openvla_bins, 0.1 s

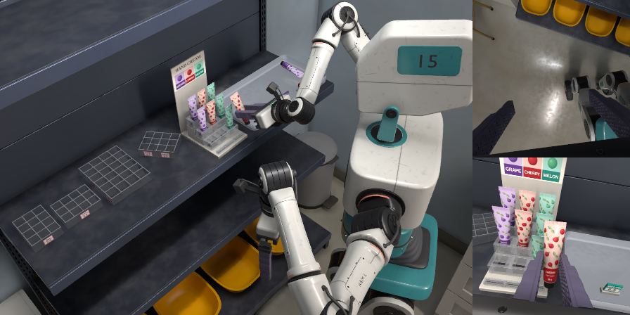R 22 -148 1533, -62 -7 78, 69 -54 49, 27. L 92 225 1154, 4 71 70, 33 -67 66, 128. Base. Camera 2079, -4 -71 -70

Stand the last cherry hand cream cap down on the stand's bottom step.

113 135 124 140 118 137 33 128 128 128 128 128 128 255 128 128 128
